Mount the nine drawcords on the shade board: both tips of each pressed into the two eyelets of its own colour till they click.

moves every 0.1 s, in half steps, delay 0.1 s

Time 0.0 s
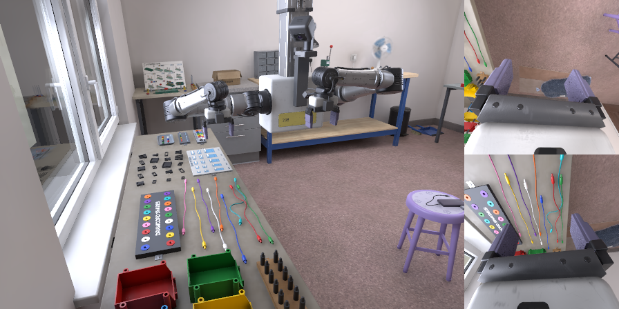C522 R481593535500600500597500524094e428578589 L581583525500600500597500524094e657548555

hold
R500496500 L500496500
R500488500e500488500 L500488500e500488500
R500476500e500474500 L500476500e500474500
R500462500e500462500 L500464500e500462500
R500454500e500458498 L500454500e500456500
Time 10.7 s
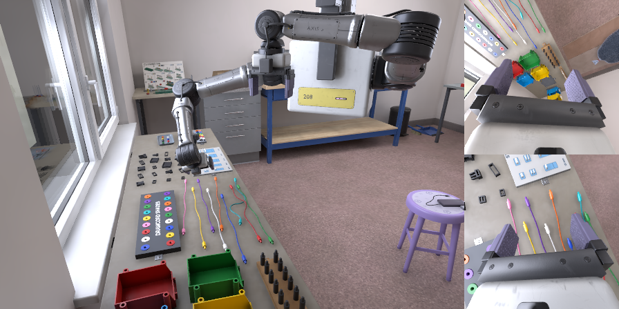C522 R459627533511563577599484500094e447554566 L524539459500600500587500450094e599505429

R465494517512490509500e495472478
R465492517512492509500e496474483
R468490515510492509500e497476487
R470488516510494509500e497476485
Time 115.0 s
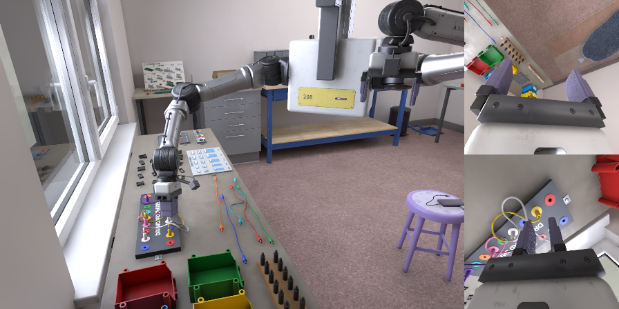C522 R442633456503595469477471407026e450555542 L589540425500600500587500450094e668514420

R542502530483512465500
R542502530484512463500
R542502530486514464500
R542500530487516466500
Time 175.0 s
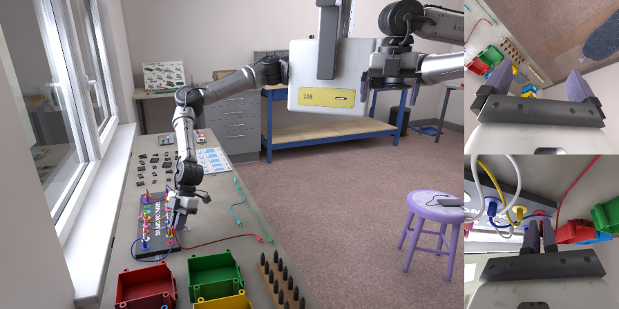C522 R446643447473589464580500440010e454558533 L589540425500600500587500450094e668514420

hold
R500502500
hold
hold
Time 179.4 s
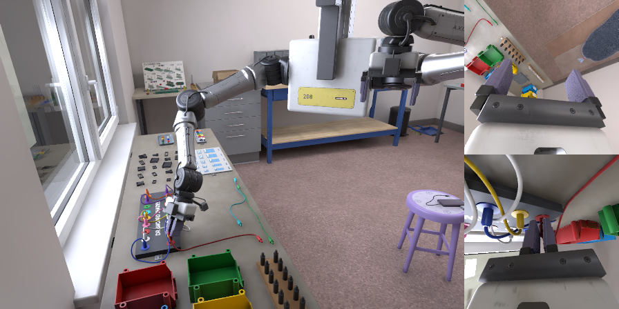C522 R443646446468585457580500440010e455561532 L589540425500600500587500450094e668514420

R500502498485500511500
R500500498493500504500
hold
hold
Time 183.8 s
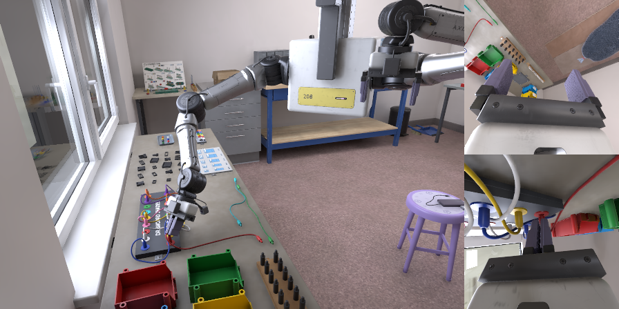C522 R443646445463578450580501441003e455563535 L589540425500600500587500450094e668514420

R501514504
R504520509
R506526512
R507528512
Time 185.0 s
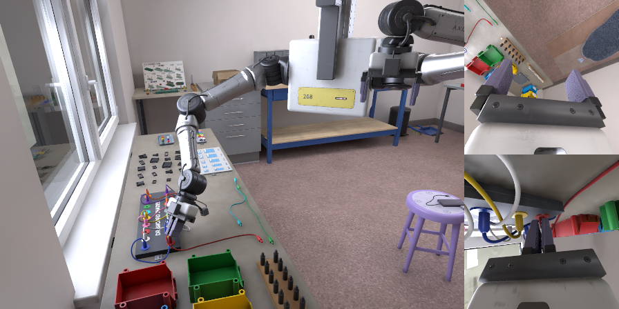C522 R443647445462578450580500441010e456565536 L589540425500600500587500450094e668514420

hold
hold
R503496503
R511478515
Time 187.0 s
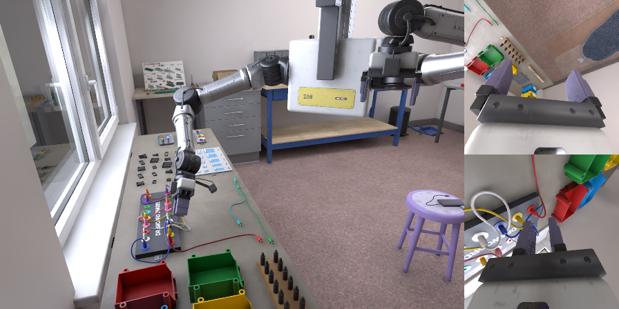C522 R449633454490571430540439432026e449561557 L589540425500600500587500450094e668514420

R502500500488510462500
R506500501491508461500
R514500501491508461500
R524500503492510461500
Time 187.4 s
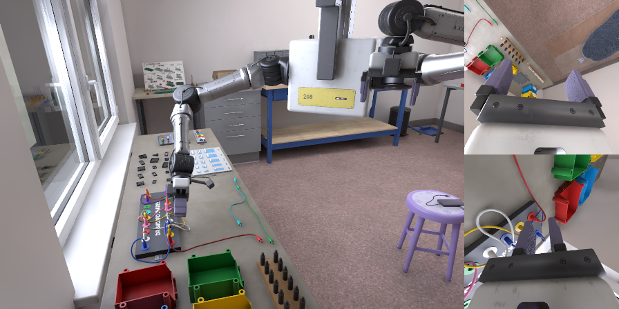C522 R450633454503566425517425436026e449558557 L589540425500600500587500450094e668514420

R536502506494510462500
R547500509497510460500
R557500511499510461500
R565500511499510459500
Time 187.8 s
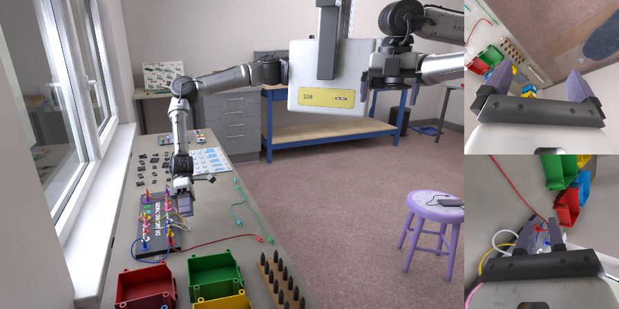C522 R456633455515559421491421439026e447549550 L589540425500600500587500450094e668514420

R569502512501508459500
R569502512501508461500
R567500511503510462500
R565500513505512460500
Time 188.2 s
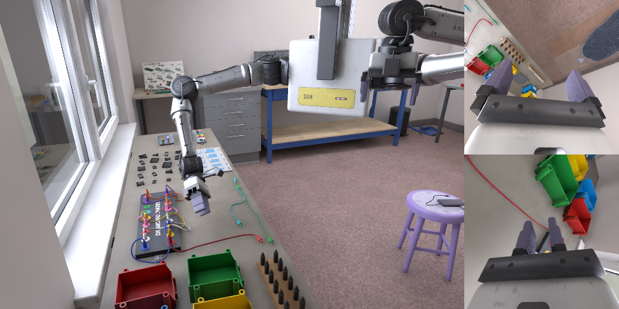C522 R470633457526554420465427441026e448550550 L589540425500600500587500450094e668514420

R567500511507510461500
R568500509507510463500
R568498509507512463500
R567500513509514463500
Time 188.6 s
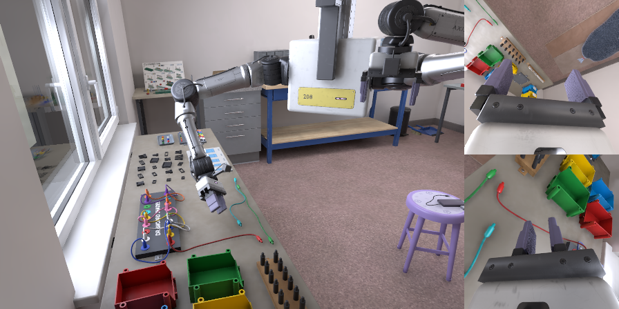C522 R483633459533549419442443442026e448554552 L589540425500600500587500450094e668514420

R567500513510514463500e504518499
R563500510512514464500e504512491
R560502508514514464500
R550510507514516466500
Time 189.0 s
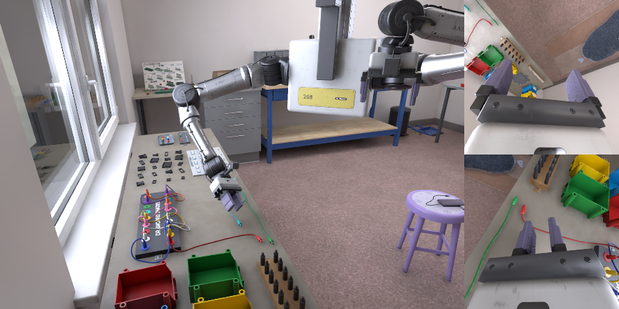C522 R496634462537545419424465445026e449558552 L589540425500600500587500450094e668514420

R539522507516518467500
R527540506516518467500
R516550504515516471500
R508538502510510482500
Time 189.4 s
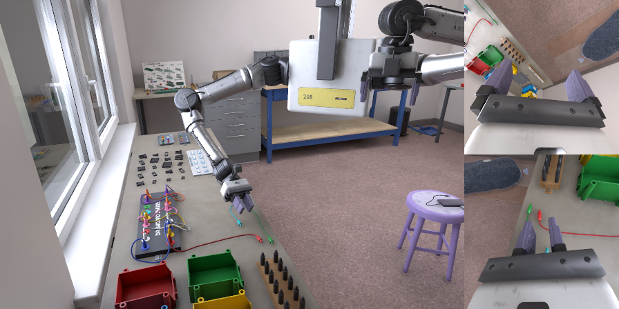C522 R505638463539545419412490453026e451563550 L589540425500600500587500450094e668514420

R502516500
hold
R498500500500500500500
hold
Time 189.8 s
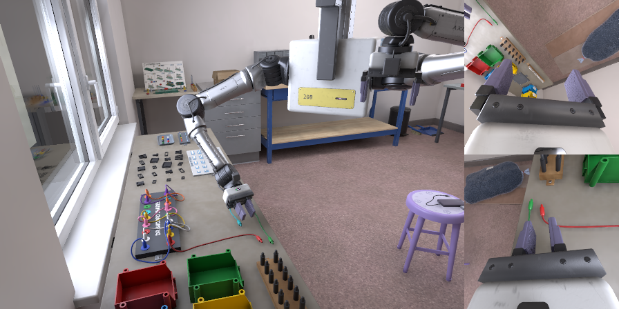C522 R506643463539545420410500457026e453568550 L589540425500600500587500450094e668514420

hold
R518510465e512506458
R536520432
R543528422
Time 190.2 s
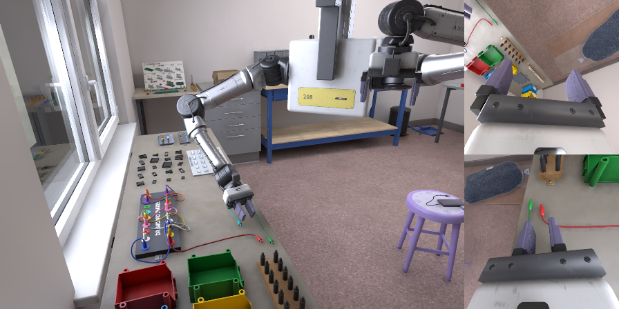C522 R507644462539545420410500457026e453568548 L589540425500600500587500450094e668514420

R532534442
R515538471
R505534489500498500474
R501524496
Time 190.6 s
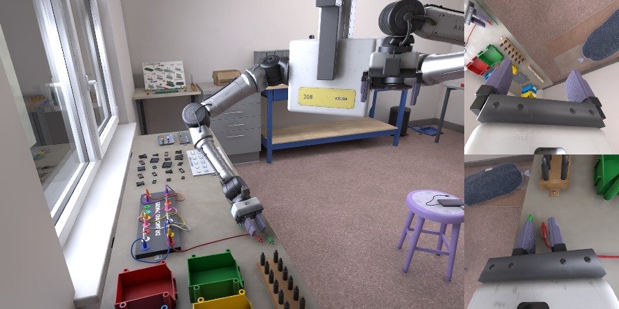C522 R514650449539545420410500456026e460575536 L589540425500600500587500450094e668514420

R500512498500500500500e505504495
R500504500
hold
hold
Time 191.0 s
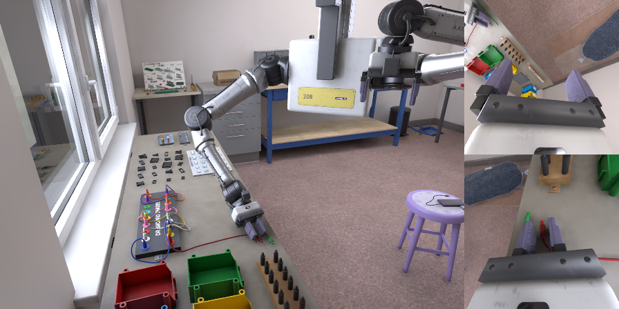C522 R514653448539545420410500456026e461577535 L589540425500600500587500450094e668514420

hold
hold
hold
hold
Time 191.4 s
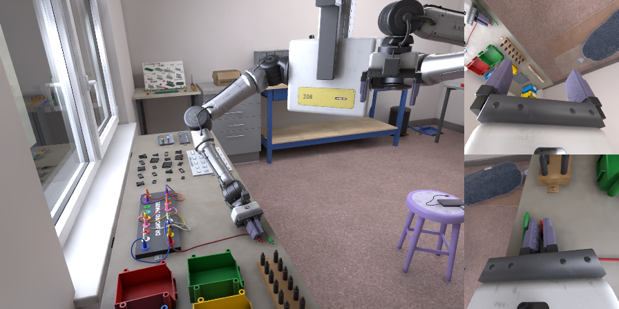C522 R513653448539545420410500456010e461577535 L589540425500600500587500450094e668514420

hold
R502474500
R500444502502498500500
R488426499506486508500
R476432499511474513500
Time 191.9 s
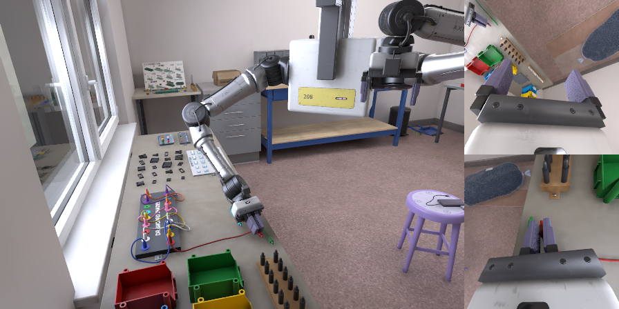C522 R514646449540546421411500455010e459573535 L589540425500600500587500450094e668514420

R464438498512466517500
R452448503514466520500
R435458508515468522500
R424464509513470522500
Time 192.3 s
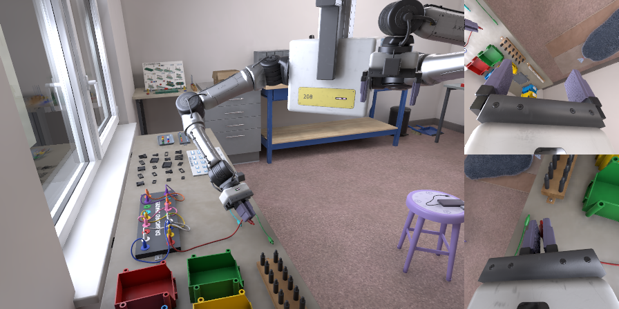C522 R505634449549558436424494436010e454564541 L589540425500600500587500450094e668514420

R414470509513470524500
R408478509512472527500
R408484509514474530500
R408490509516478530500
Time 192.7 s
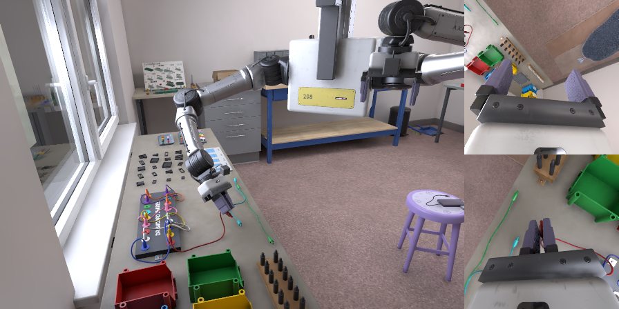C522 R487628450549572452440488421010e451561546 L589540425500600500587500450094e668514420

R408494509515480532500
R407498511515482534500
R409500512514484536500
R409498510514488536500e498468483
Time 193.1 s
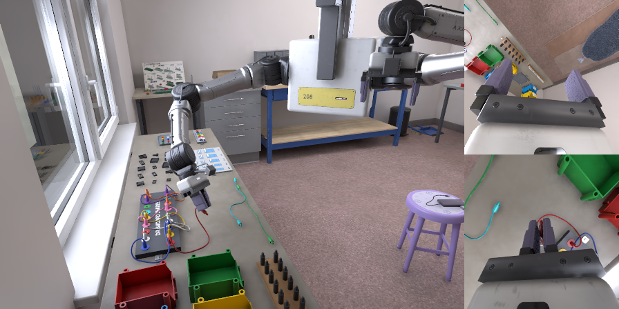C522 R468627453537587466455485412010e450555544 L589540425500600500587500450094e668514420

R409498510516492537500e499466477
R411498510516494537500
R411498510518496537500
R411500510518500537500
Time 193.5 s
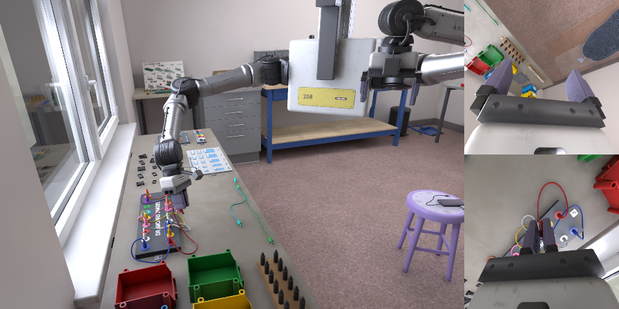C522 R450627455515596478464485408010e450549540 L589540425500600500587500450094e668514420

R411500510518502537500
R414500509521504536500
R420502508521506534500e514488458
R431504507523510534500
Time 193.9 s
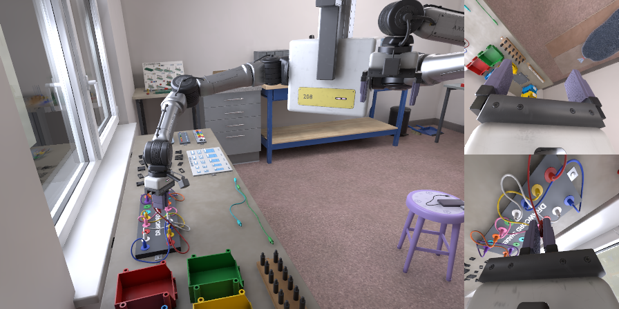C522 R432627457490599492466489407010e451547535 L589540425500600500587500450094e668514420

R444512503523512534500
R459526501523512532500
R475548500524514528500
R486562499525514526500
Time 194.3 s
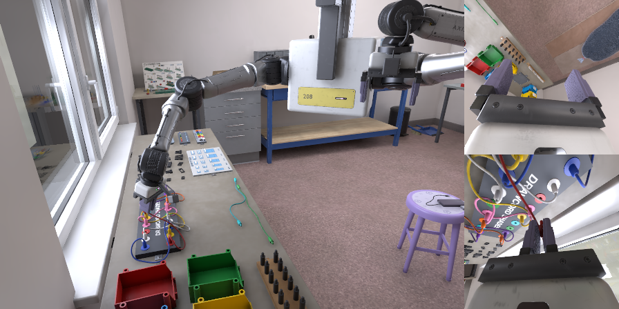C522 R421630458468594510460496408010e456547524 L589540425500600500587500450094e668514420

R497564497516510518500
R502558499
R502548500
R500536502
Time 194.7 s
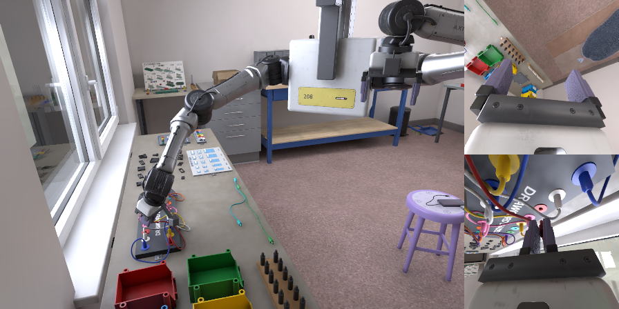C522 R420642458459589521455500411010e465558513 L589540425500600500587500450094e668514420

R500520500
R502510499
R500502498
hold
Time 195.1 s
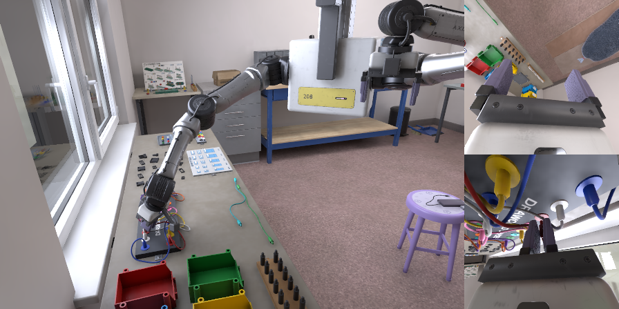C522 R420646458460589521455500411010e468562512 L589540425500600500587500450094e668514420

hold
R500506500
R500512500
R504516501
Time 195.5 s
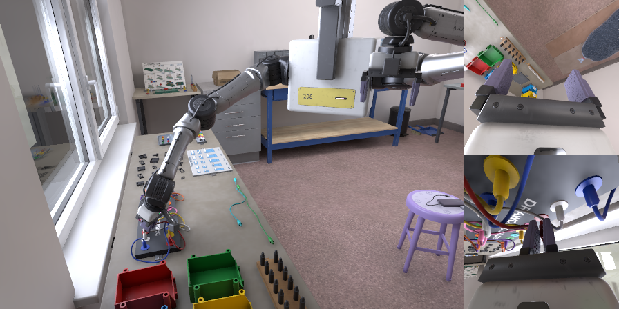C522 R420647458460589521455500411010e468563512 L589540425500600500587500450094e668514420

R506516501
R504512501
hold
hold
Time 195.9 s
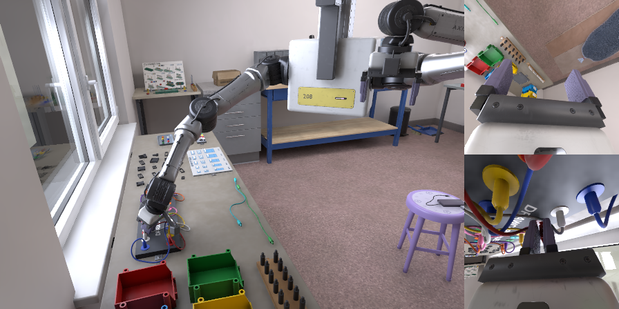C522 R420648457459589521455500411010e469565511 L589540425500600500587500450094e668514420

R505512503
R507518504
R509524504
R509526504
R509526504
